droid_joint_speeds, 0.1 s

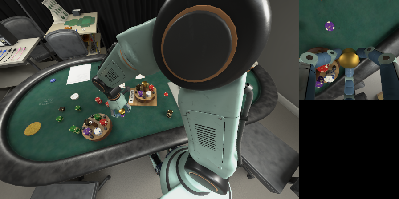R joints -30 13 113 -7 46 -147, 357 206 952, -1 -1 -100, -100 -2 1, 32, tips 0 -24 146, 21 12 146, -21 12 145. Torso joints 241. Base. Camera 39 179 1477, 51 -25 -83, -44 -90 0

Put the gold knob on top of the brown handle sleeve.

[-0.35, 0.36, -0.64, 0.04, 0.34, -0.37, 0.88, 0.000, 0.000, 0.000, 0.000, 0.000, 0.000, 0.000, 0.000, 0.000, 0.000, 0.000, 0.000, 0.00]
